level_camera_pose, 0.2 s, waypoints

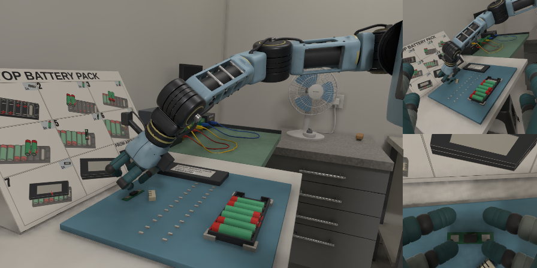R -149 236 555, -52 81 26, 45 0 90, 22, tips 19 -19 109, 19 19 109, -19 19 109, -19 -19 109. L 171 -13 149, -29 7 95, 93 26 26, 112, tips 19 66 131, 19 -66 131, -19 -66 131, -19 66 131. Base. Camera 276, 1 22 98, 100 -4 0
R463559389448581526545500590022t500500500i500500500m500500500r500500500 L543497287471507595593526526112t500500500i500500500m500500500r500500500 B500500500

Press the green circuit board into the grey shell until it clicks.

R462562389447581526545500590017t500501500i500498499m500498499r500502499
